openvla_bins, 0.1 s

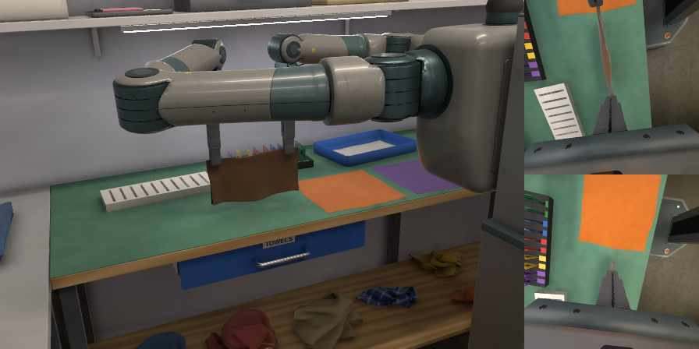R 70 -69 1301, 5 94 34, 36 30 -88, 2. L -118 -37 1236, 4 94 34, 36 31 -88, 2. Base. Camera 534, -4 -94 -34

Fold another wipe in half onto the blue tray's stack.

128 128 128 128 128 128 2 128 128 128 128 128 128 4 128 128 128
